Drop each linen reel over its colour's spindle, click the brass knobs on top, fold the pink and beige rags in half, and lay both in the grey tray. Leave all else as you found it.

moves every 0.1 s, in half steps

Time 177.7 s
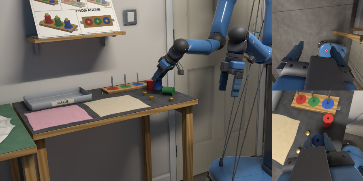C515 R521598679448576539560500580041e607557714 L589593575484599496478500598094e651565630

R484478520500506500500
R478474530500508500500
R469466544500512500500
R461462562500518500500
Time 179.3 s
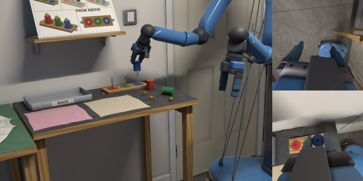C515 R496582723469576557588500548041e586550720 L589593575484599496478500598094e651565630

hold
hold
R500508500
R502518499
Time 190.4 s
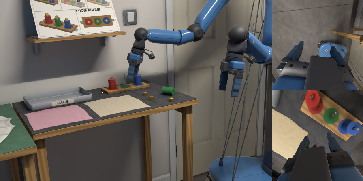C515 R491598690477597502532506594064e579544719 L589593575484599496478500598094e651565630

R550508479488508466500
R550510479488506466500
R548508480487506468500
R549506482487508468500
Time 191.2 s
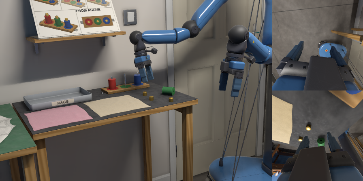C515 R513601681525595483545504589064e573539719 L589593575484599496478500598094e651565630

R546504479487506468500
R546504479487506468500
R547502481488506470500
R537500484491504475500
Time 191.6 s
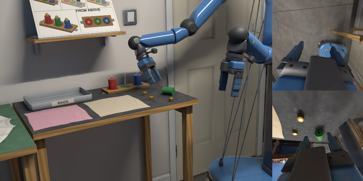C515 R522602677543586474550502587064e571537719 L589593575484599496478500598094e651565630

R527500487492504482500
R515500494496502489500
hold
hold
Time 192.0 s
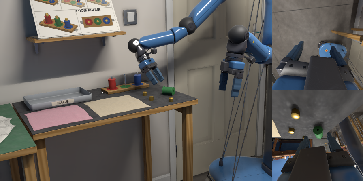C515 R526602676551581470551500586064e569535718 L589593575484599496478500598094e651565630

R515518494
R527536487
R529538486
R523532487
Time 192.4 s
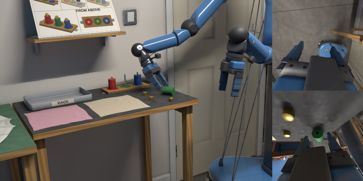C515 R531609673551581470551500586064e572537718 L589593575484599496478500598094e651565630

R519530489
R518526492
R511516494
hold
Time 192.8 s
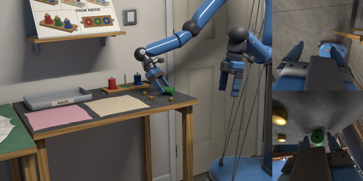C515 R534614672551581470551500586064e574539717 L589593575484599496478500598094e651565630

hold
hold
R500500500498500501460
R501500502498500501460
R501498502500500500460
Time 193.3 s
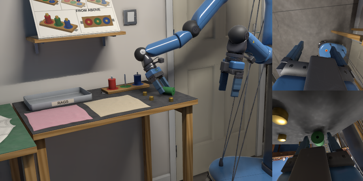C515 R534614672550581470551500586064e574539717 L589593575484599496478500598094e651565630

R500498500
R500500500500500500460
R500500500500500500490
R498496501501500502490
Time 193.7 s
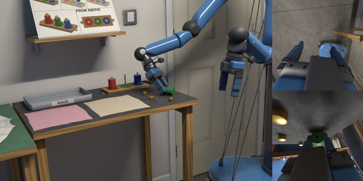C515 R534614672551581470551500586042e574539717 L589593575484599496478500598094e651565630

R493474504505500504490
R485450510508502510500
R475448521512504518500
R467456527518504524500
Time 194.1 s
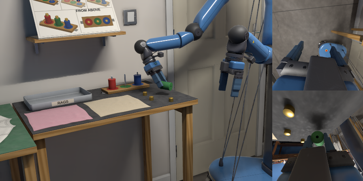C515 R530605674543587474552500585042e578544719 L589593575484599496478500598094e651565630

R461464528521502525500
R459472529521502525500
R457478530522504527500
R459480529522504527500
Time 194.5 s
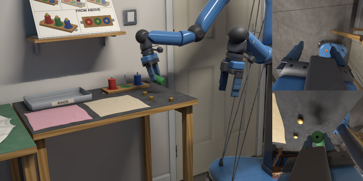C515 R522599680526595486554497584042e581545719 L589593575484599496478500598094e651565630

R461480528522504527500
R462480530520504528500
R460480531520504528500
R460478531522504527500
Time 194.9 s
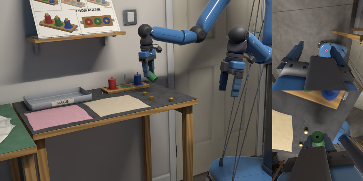C515 R512594688503600503558496581042e583546718 L589593575484599496478500598094e651565630

R459478529522504527500
R459478529522502527500
R459478529520502528500
R461478528520504528500
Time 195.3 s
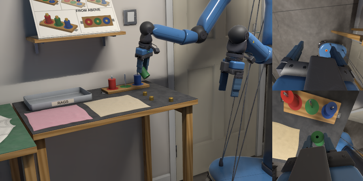C515 R504590693485597518561495579042e584547717 L589593575484599496478500598094e651565630

R462478530522504527500
R460478531522504527500
R459480529520504528500
R461480528520504528500
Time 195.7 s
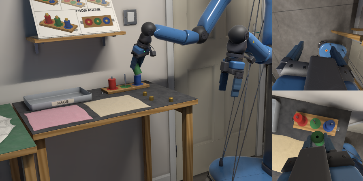C515 R495585700466588533564496576042e585547716 L589593575484599496478500598094e651565630

R460484531520504528500
R460488531520504528500
R460494531522504527500
R459498529522502527500
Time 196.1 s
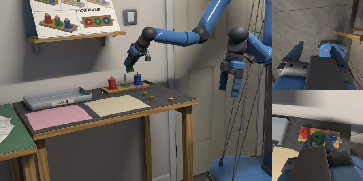C515 R484582708449571549568498573042e585547716 L589593575484599496478500598094e651565630

R465502524517502523500
R475506516511502517500
R487504509
hold
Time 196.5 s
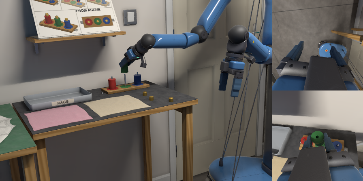C515 R479583712442559556569500573042e584547715 L589593575484599496478500598094e651565630

hold
hold
hold
R502510499
R502520499
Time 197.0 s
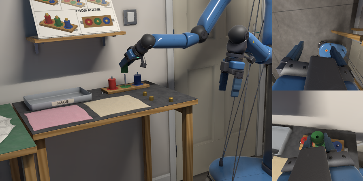C515 R479583712442559556569500573042e584547715 L589593575484599496478500598094e651565630

R502524499501500502500
R500526500
R500534500
R500540500
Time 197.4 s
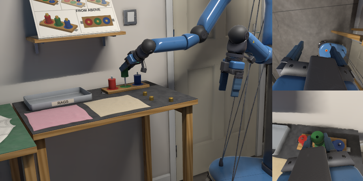C515 R479591712441558556569500572042e584546715 L589593575484599496478500598094e651565630

R500546500
R501546502
R501542502
R500536500
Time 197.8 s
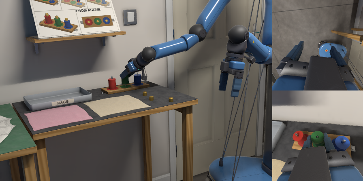C515 R479601712441558556569500572042e582544714 L589593575484599496478500598094e651565630

R500520500
hold
hold
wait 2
R500500500500500500514
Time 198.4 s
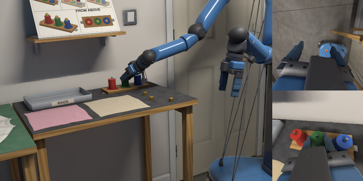C515 R479603712441559556569500573042e581543713 L589593575484599496478500598094e651565630

R500500500500500500513
hold
hold
hold
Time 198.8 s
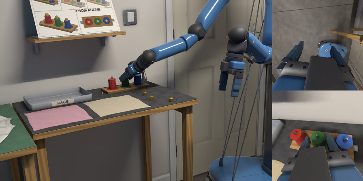C515 R479603712441559556569500573055e581543713 L589593575484599496478500598094e651565630

hold
R510492490
R528478473499498498500
R546472454498494496500
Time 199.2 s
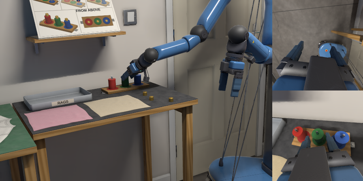C515 R483600707441560555568500573055e584546713 L589593575484599496478500598094e651565630

R558474436498488496500
R564484421497484495500
R562498413495478491500
R558506406496474489500
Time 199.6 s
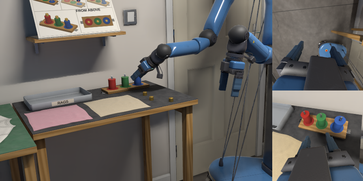C515 R496598689437564544556499583055e595552712 L589593575484599496478500598094e651565630

R556512403496474489500
R558514402494474489500
R558514402494472489500
R558512402494472489500
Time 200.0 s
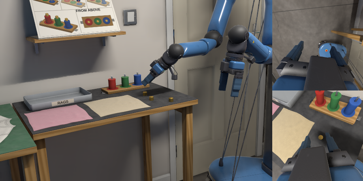C515 R509601667435571528538498593055e602554709 L589593575484599496478500598094e651565630

R558514402494472489500
R552514412494474489500
R542510431495480491500
R526506456496488493500
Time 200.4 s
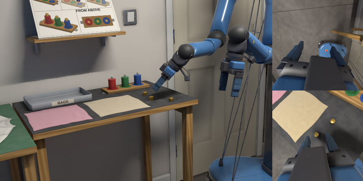C515 R519603651436576515523499597055e606553705 L589593575484599496478500598094e651565630

R511502483498494496500
R501500497
hold
hold
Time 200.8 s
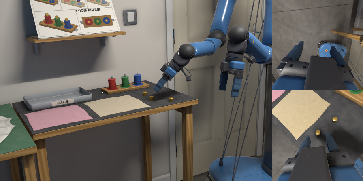C515 R520604649437577513520500598055e606553705 L589593575484599496478500598094e651565630

R486516503500500500489
R472534506
R470536507
R472534506
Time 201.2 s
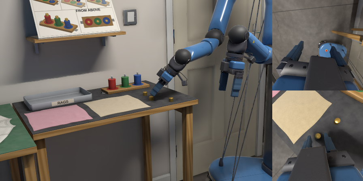C515 R515610650437577513520500598044e603551703 L589593575484599496478500598094e651565630

R475530505498500501500
R481524503
R488514502
hold
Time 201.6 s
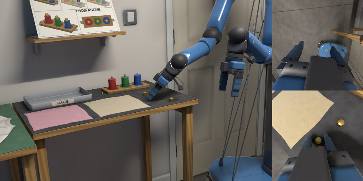C515 R511615651437576513520500598044e599549701 L589593575484599496478500598094e651565630

hold
hold
R503498501500500500460
R503498501500500500460
R500500500500500500460
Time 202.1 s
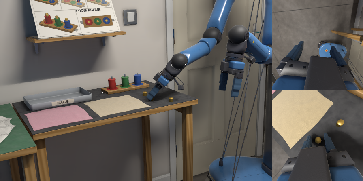C515 R511615651437576513520500598040e599549701 L589593575484599496478500598094e651565630

hold
R500500500500500500468
hold
hold
hold
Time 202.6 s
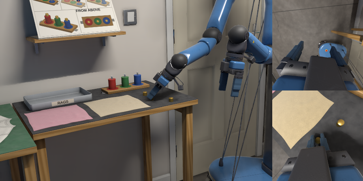C515 R511615651437576513520500598021e599549701 L589593575484599496478500598094e651565630

R496484505
R488458511
R473444526
R454444546
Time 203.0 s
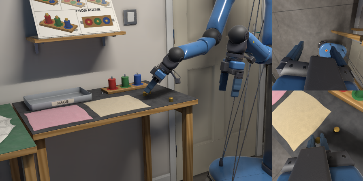C515 R507606655437577512520501598021e599550704 L589593575484599496478500598094e651565630

R440456561
R432466567
R430470568
R430472568
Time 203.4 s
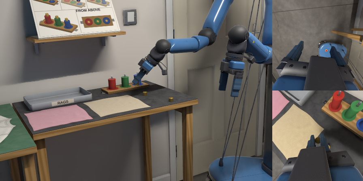C515 R492598670437577513520500598021e594550710 L589593575484599496478500598094e651565630

R432474567
R432474567
R431476570
R431478570
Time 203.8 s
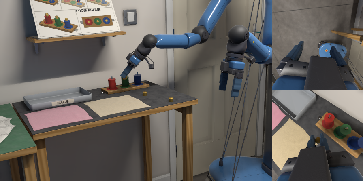C515 R476593685437577513520500598021e585547714 L589593575484599496478500598094e651565630

R430480568
R430482568
R440488561
R454494548
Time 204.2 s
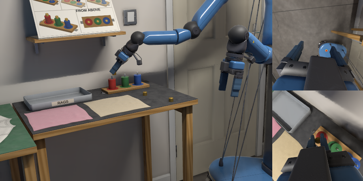C515 R463591698437577513520500598021e575541719 L589593575484599496478500598094e651565630

R471498530
R489498513
R499498503
hold
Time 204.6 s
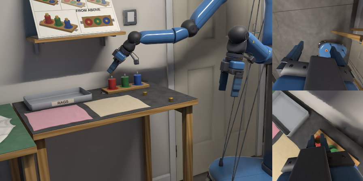C515 R459590702437577513520500598021e572538720 L589593575484599496478500598094e651565630

hold
hold
R500508500
R500516500
R500518500
